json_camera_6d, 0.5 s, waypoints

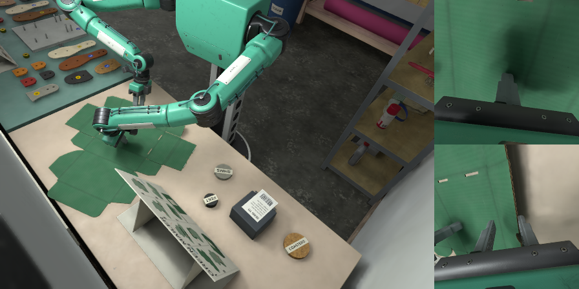R -353 -171 1310, -22 82 52, 32 -44 84, 41. L -392 -16 1228, 4 35 94, -39 87 -31, 0. Base. Camera 987, 11 -64 -76
{"right": {"position": [-0.353, -0.171, 1.310], "rotation": [-0.921, -0.353, 0.164, 0.320, -0.445, 0.837], "gripper": 0.041}, "left": {"position": [-0.392, -0.016, 1.228], "rotation": [0.922, 0.348, -0.171, -0.386, 0.870, -0.308], "gripper": 0.000}, "base": [0.000, 0.000, 0.000]}

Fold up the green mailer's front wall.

{"right": {"position": [-0.372, -0.150, 1.260], "rotation": [-0.920, -0.355, 0.165, 0.318, -0.434, 0.843], "gripper": 0.040}, "left": {"position": [-0.392, -0.014, 1.236], "rotation": [0.921, 0.349, -0.173, -0.386, 0.873, -0.298], "gripper": 0.000}, "base": [0.000, 0.000, 0.000]}
